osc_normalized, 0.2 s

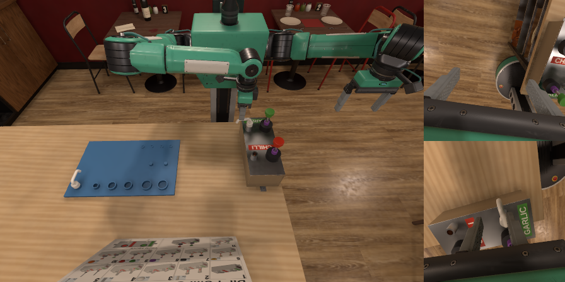R 422 46 216, 1 0 -100, -100 8 -1, 38. L 501 402 317, 0 0 -100, 0 -100 0, 110. Base. Camera 987 -63 758, -62 -1 -79, -1 100 -1

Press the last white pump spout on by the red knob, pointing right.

[0.096, -0.288, 0.021, -0.009, 0.005, -0.162, 0.30, 0.001, -0.003, 0.001, 0.000, 0.000, 0.000, -1.00, 0.000, 0.000, 0.000]
